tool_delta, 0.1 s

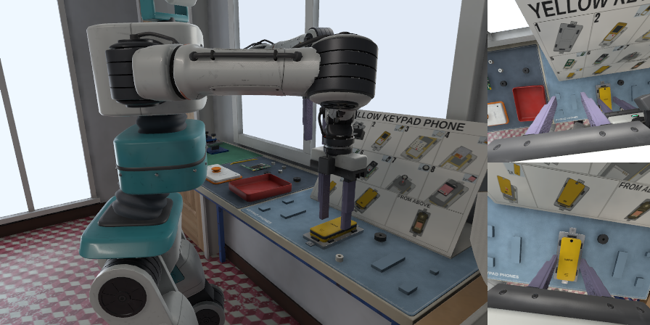R 206 362 736, 0 100 -1, 54 0 -84, 57. L 198 203 922, 0 100 0, 54 0 -84, 60. Base. Camera 1187, -1 28 96, 100 3 0

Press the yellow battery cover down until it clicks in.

R500500500500500500463 L500500500500500500500 B500500500
